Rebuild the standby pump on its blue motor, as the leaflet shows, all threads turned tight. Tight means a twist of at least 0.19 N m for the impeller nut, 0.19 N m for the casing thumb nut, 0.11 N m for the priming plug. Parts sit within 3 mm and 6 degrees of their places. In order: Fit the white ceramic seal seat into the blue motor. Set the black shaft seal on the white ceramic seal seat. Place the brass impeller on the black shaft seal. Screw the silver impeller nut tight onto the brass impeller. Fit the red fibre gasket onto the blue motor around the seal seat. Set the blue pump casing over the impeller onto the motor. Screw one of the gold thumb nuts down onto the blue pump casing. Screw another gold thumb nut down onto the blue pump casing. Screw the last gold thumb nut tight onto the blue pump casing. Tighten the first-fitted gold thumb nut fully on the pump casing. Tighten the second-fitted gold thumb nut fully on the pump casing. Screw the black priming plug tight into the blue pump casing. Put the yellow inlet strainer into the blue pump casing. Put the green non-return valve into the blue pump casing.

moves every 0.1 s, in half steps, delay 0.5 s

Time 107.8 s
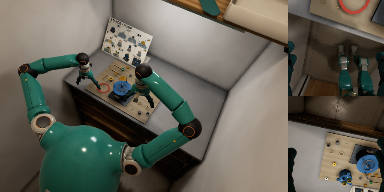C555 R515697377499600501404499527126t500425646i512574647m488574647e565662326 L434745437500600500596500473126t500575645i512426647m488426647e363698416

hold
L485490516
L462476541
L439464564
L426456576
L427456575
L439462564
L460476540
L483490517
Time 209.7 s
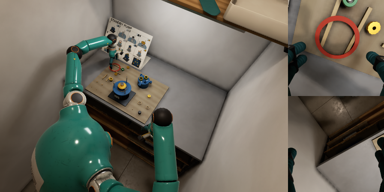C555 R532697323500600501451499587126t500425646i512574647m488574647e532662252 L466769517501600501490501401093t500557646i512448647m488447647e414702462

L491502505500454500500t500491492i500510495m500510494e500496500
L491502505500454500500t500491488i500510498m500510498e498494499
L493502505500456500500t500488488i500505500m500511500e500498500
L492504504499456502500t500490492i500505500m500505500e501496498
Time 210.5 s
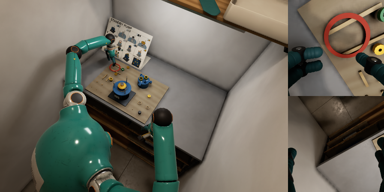C555 R532697323500600501451499587126t500425646i512574647m488574647e532662253 L462770518500600500550500414047t500538638i512475631m488474631e413701462

L492502504500458500500
L496502502500474500500t500498500
Lt500499499i500502499m500502499
Lt500498500i500501500m500501500
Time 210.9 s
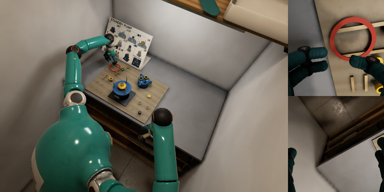C555 R532697323500600501451499587126t500425646i512574647m488574647e532662252 L460771519500600500578500438028t500526629i512481631m488481631e413701462

L500500500t500498499m500502499
L500504500t500500501i500499500m500499500
L500522500t500499500i500499500m500499500
L500540500
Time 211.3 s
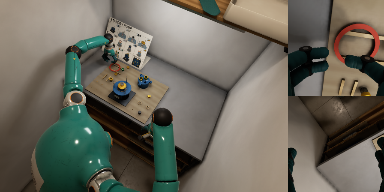C555 R532697323500600501451499587126t500425646i512574647m488574647e531662252 L459772520500600500591500459022t500521630i512482630m488482631e412701462

L500544500
L497540500
L497530500
L500522500
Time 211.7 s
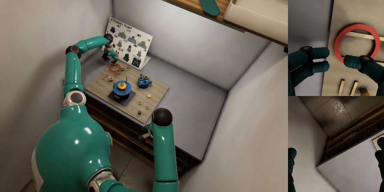C555 R532697323500600501451499587126t500425646i512574647m488574647e531662252 L459773520500600500591500458020t500520629i512482630m488482630e412701462

L502512501
L500506500
hold
Lt500496500i500504500m500504500
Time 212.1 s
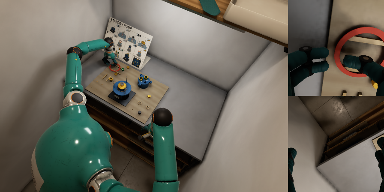C555 R532697323500600501451499587126t500425646i512574647m488574647e531662252 L459782520500600500591500458020t500519629i512482630m488482630e414704463

Lt500495500i500505500
Lm500505500
Lt500497500i500505500m500505500
Lt500497500i500505500m500505500
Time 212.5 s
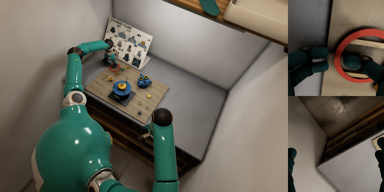C555 R532697323500600501451499587126t500425646i512574647m488574647e531662252 L459784520500600500591500458020t500519629i512482630m488482630e414704463

Lt500497500i500505500m500505500
Lt500497500i500505500m500505500
Lt500496500i500505500m500505500
Lt500501500i500505500m500505500
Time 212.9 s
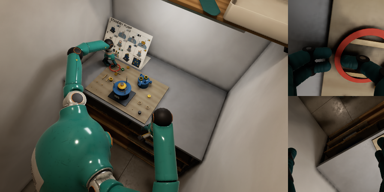C555 R532697323500600501451499587126t500425646i512574647m488574647e531662252 L459784520500600500591500458010t500514629i512487630m488487630e414704463

Lt500499499i500501499m500501499
Lt500497498i500502498m500502498
Li500501498m500501498
L500498500t500496498i500502499m500502499
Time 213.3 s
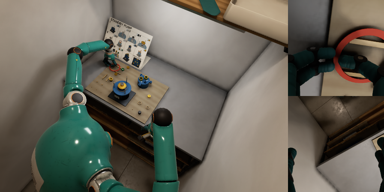C555 R532697323500600501451499587126t500425646i512574647m488574647e531662252 L459784520500600500591500458002t500511630i512492631m488492631e414704463

L500492500
L500484500i500503499m500503499
L500472500
L500466500
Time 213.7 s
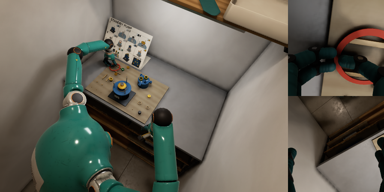C555 R532697323500600501451499587126t500425646i512574647m488574647e531662252 L459784520500600500591500458001t500511629i512493631m488493631e414704463

L500476500
hold
hold
hold
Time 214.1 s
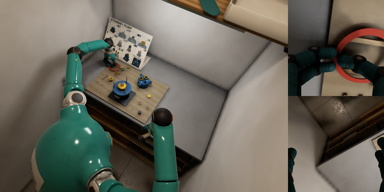C555 R532697323500600501451499587126t500425646i512574647m488574647e532662252 L459780520500600500591500458001t500511629i512493631m488493631e413703463

L499498502502500501500
L499496504503500503500
L499496504
hold
hold
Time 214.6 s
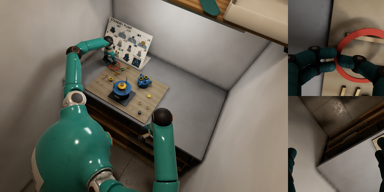C555 R532697323500600501451499587126t500425646i512574647m488574647e532662252 L459777520500600500591500458001t500511629i512493631m488493631e413702462

hold
L500510500500500503500
L498518499501500506500
L498522499
L500520500
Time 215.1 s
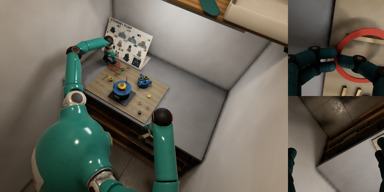C555 R532697323500600501451499587126t500425646i512574647m488574647e531662252 L458776521499600502591502458001t500511629i512493631m488493631e413702462

L500518500
L500514500
L500508500
hold
hold
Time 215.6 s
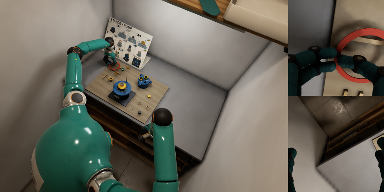C555 R532697323500600501451499587126t500425646i512574647m488574647e531662252 L458780521496600502591504458001t500511629i512493631m488493631e414704463

L500500500t500498499
Lt500499500i500501500m500501500
Lt500501500i500499500m500499500
Lt500502500i500497500m500497500
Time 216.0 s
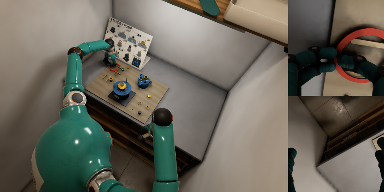C555 R532697323500600501451499587126t500425646i512574647m488574647e531662252 L458783521497600502591504458001t500511629i512493631m488493631e414704463

Lt500504500i500496500m500496500
Lt500505500i500495500m500495500
Lt500511500i500490500m500490500
Lt500511500
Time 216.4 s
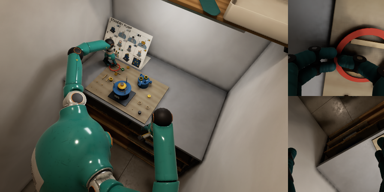C555 R532697323500600501451499587126t500425646i512574647m488574647e531662252 L458783521497600502591504458001t500511629i512493631m488493631e414704463

Lt500509500
Lt500502500
Lt500497500
Lt500496500
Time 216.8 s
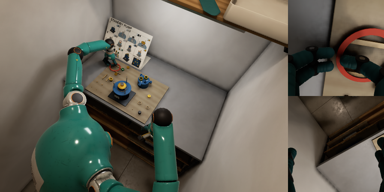C555 R532697323500600501451499587126t500425646i512574647m488574647e531662252 L458783521497600502591504458012t500517629i512487631m488487631e414704463

hold
L500490500t500498500
L500480500
L500472500
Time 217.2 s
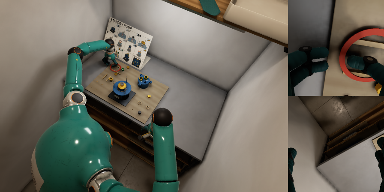C555 R532697323500600501451499587126t500425646i512574647m488574647e531662252 L458783521497600502591504458025t500524629i512481631m488481631e414704463

L500472500
L500482500
hold
hold
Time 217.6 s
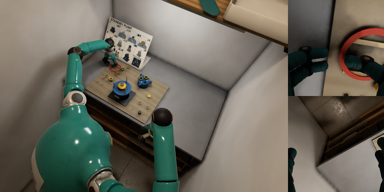C555 R532697323500600501451499587126t500425646i512574647m488574647e531662252 L458780521497600502591504458022t500520629i512481631m488481631e414704463

hold
Lt500506507i500494506m500494506
Lt500521515i500477515m500477515
Lt500542517i500458516m500458516
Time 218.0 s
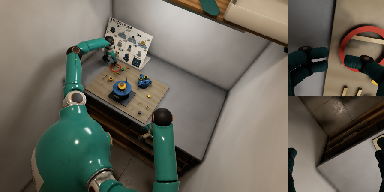C555 R532697323500600501451499587126t500425646i512574647m488574647e531662252 L458777521497600502591504458022t500520629i512481631m488481631e413703463

Lt500546509i500453509m500453509
hold
Lt500518497i500483498m500483498
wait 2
L509492495498546499500t500496501i500504500m500504500
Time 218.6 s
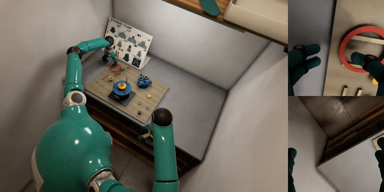C555 R532697323500600501451499587126t500425646i512574647m488574647e531662252 L458777521497600502591504458081t500549647i512451648m488451648e413703463

L520484491498592499500t500486500i500512500m500512500
L523480490498610499500
L523482490497610500500t500494500i500501500m500501500
L524482489498612499500t500499501i500501501m500501501
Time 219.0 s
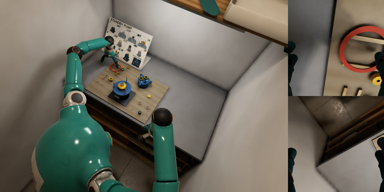C555 R532697323500600501451499587126t500425646i512574647m488574647e531662252 L458777521497600502591504458126t500575645i512427647m488427647e413703463

L524482489498612499500t500503500i500503500m500503500e507490498
L522482489498612499500t500500499i500503499m500503499
L523482490500604497500t500497499i500502499m500502499
L512490494500566500500t500499500i500499500m500499500
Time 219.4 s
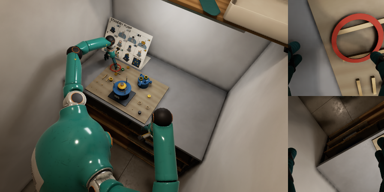C555 R532697323500600501451499587126t500425646i512574647m488574647e531662252 L462773519498600502548503412107t500562646i512438647m488438647e414703463

L504496498500524500500t500495501i500503501m500503501
Lt500501500i500501500m500501500
Lt500497500i500504500m500504500
Lt500497500i500503500m500504500
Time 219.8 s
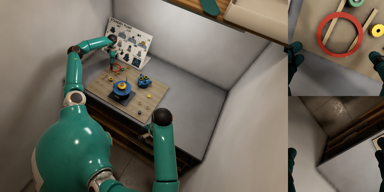C555 R532697323500600501451499587126t500425646i512574647m488574647e532662252 L467769517500600501469501405107t500563646i512439647m488439647e415701463

Lt500499501i500500501m500500501
Lt500503502i500493501m500494501
Lt500510501i500488500m500487500
Lt500512500i500487499m500491500
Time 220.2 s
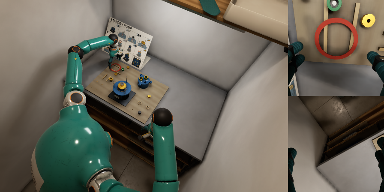C555 R532697323500600501451499587126t500425646i512574647m488574647e531662252 L468769516501600501451501413102t500560646i512441647m488441647e415701463

Lt500509499i500492499m500492499
Li500495499m500494499
Lt500504498m500496499
Lt500504499i500499500
L500500500500498500500t500498499i500504500m500504500
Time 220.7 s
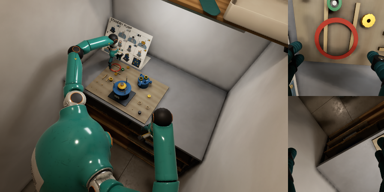C555 R532697323500600501451499587126t500425646i512574647m488574647e531662252 L468769516501600501451501413115t500565647i512433648m488433648e415701463

L497502500500482500500t500488500i500512500m500512500
L493502502500466500500i500512500m500512500
L492504504500456500500t500490500i500511500m500511500
L493504505498456499500t500493500i500511500m500511500
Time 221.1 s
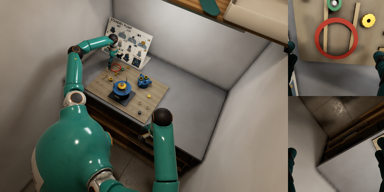C555 R532697323500600501451499587126t500425646i512574647m488574647e531662252 L468769516501600501451501413126t500573646i512426647m488426647e415701463

L493502505497456500500t500495500i500511500m500511500
L493502502499456502500t500495500i500511500m500511500
L493502502500456500500t500494499i500511499m500511498
L492502504500456500500t500493500i500511495m500511494
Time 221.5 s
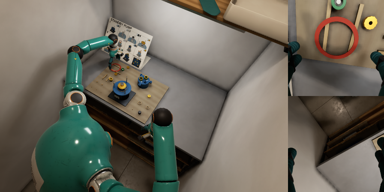C555 R532697323500600501451499587126t500425646i512574647m488574647e531662252 L467769517500600501466501406108t500563646i512438647m488438647e415701463

L492502504500456500500t500492500i500512490m500512489
L492504504500456500500t500491499i500513485m500513486
L492504504498456499500t500491495i500511488m500511489
L493502505498456499500t500491492i500510493m500510494
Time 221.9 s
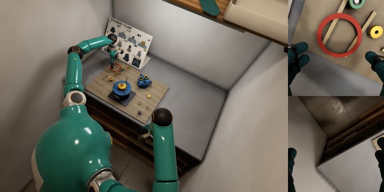C555 R532697323500600501451499587126t500425646i512574647m488574647e531662252 L466770517500600500495500400091t500557646i512449647m488449647e415702463

L495502503500456500500t500491488i500510498m500509498
L493502502499456502500t500488488i500511500m500511500
L492502504499456502500t500490492i500505500m500505500
L492502504500456500500t500492496i500505500m500505500
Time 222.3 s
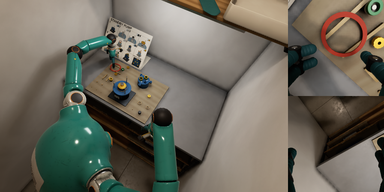C555 R532697323500600501451499587126t500425646i512574647m488574647e531662252 L464770518500600501532500405062t500546645i512467635m488467634e414702462

L492504504500458500500t500494499
L492504504500456500500t500495500
L493502505500456500500t500494500i500501500m500501500
L495502503500460500500t500496499i500501499m500501499
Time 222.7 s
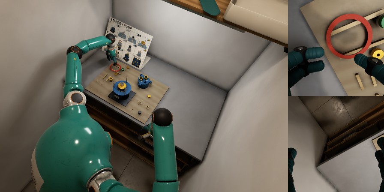C555 R532697323500600501451499587126t500425646i512574647m488574647e531662252 L463771519500600500561500421037t500533632i512479631m488479631e414702463

L496502502500474500500t500497500i500500499m500501500
Lt500499499i500501499
Lt500497499i500502499m500502499
Lt500499500i500500501m500501500
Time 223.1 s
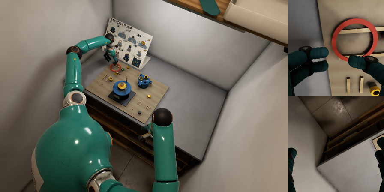C555 R532697323500600501451499587126t500425646i512574647m488574647e531662252 L461772520500600500583500445026t500525630i512482631m488482631e413702462

L500502500t500498501m500499500
L500520500
L498540499t500499500e506504502
L500546497e506506502
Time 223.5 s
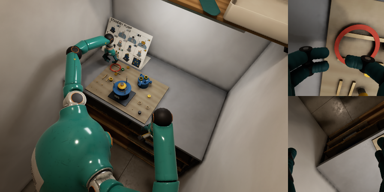C555 R532697323500600501451499587126t500425646i512574647m488574647e531662252 L460772520500600500591500459020t500520629i512483630m488483630e413702462

L501538498e509508505
L500532500
L500522500
L500512500
L500506500
